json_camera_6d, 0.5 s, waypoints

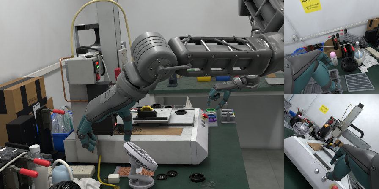R 330 50 1567, -42 87 25, -90 -38 -19, 16, tips 15 25 124, 15 68 125, 7 43 74, -10 40 66. L -72 94 738, 6 84 55, 100 -8 0, 60, tips 15 -9 125, 21 -84 125, 5 -84 125, -13 -85 122. Base. Camera 629, -7 -97 -24
{"right": {"position": [0.330, 0.050, 1.567], "rotation": [0.072, 0.305, -0.950, -0.904, -0.383, -0.192], "gripper": 0.016, "thumb": [0.015, 0.025, 0.124], "index": [0.015, 0.068, 0.125], "middle": [0.007, 0.043, 0.074], "ring": [-0.010, 0.040, 0.066]}, "left": {"position": [-0.072, 0.094, 0.738], "rotation": [-0.044, -0.544, 0.838, 0.997, -0.077, 0.002], "gripper": 0.060, "thumb": [0.015, -0.009, 0.125], "index": [0.021, -0.084, 0.125], "middle": [0.005, -0.084, 0.125], "ring": [-0.013, -0.085, 0.122]}, "base": [0.000, 0.000, 0.000]}

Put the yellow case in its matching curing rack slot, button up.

{"right": {"position": [0.268, 0.021, 1.539], "rotation": [0.420, 0.362, -0.832, -0.830, -0.217, -0.513], "gripper": 0.005, "thumb": [0.015, 0.030, 0.123], "index": [0.015, 0.061, 0.124], "middle": [0.007, 0.043, 0.073], "ring": [-0.010, 0.040, 0.064]}, "left": {"position": [-0.072, 0.093, 0.738], "rotation": [-0.044, -0.543, 0.839, 0.997, -0.077, 0.003], "gripper": 0.060, "thumb": [0.015, -0.009, 0.125], "index": [0.021, -0.083, 0.125], "middle": [0.004, -0.084, 0.125], "ring": [-0.013, -0.085, 0.122]}, "base": [0.000, -0.001, 0.000]}
